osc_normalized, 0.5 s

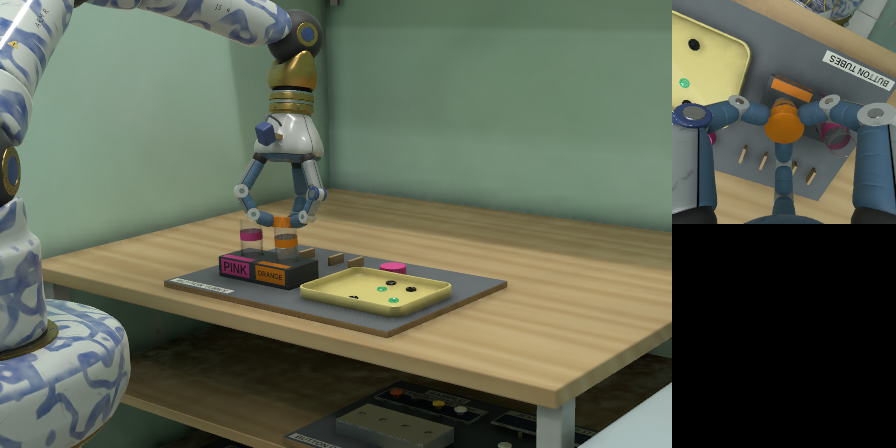R 532 87 83, -21 -12 -97, -1 99 -12, 29, tips 0 -22 132, 20 11 131, -20 11 131. Base. Camera -382 -1025 406, 65 72 -22, 74 -67 -3

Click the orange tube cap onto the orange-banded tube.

[0.009, 0.009, -0.068, 0.163, -0.288, -0.001, 0.80, 0.000, 0.000, 0.000, 0.000, 0.000, 0.000, 0.000, 0.000, 0.000, 0.000, 0.000, 0.000]
